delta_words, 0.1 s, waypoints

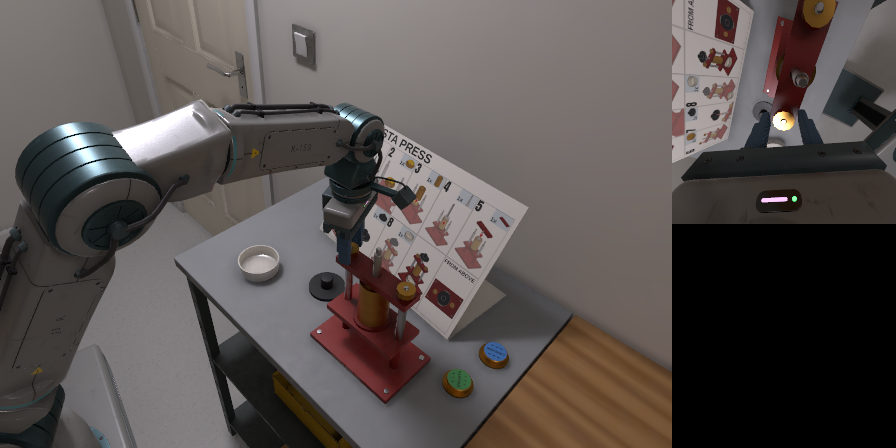R 34 555 591, 2 100 2, -43 2 -90, 39. Camera 1641, 1 65 76, 100 -2 0

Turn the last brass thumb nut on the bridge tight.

R near 1 tipaway 0 close 17
